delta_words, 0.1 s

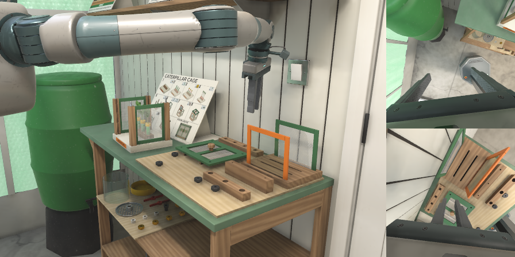R 207 242 1156, -1 98 19, -55 15 -82, 26. L -771 117 1492, 0 100 0, 86 0 -52, 128. Base. Camera 456, 0 26 96, 100 0 0

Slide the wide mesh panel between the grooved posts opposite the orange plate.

R right 65 down 2 near 31 tipaway 1 cw 10 tipleft 2 L right 0 B500500500
